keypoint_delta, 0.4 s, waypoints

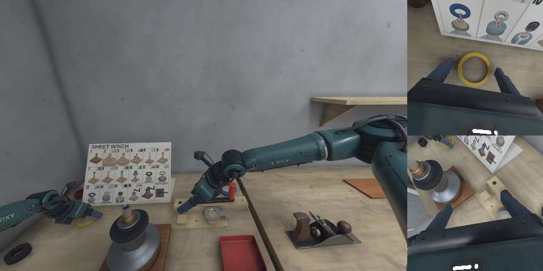R -44 354 373, -60 76 25, 39 0 92, 110. L -501 521 438, 3 87 50, 100 -2 -4, 95. Base. Head -18 19. Camera 542, 0 33 94, 100 0 0

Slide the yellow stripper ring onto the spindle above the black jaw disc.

R500500500 L500505500
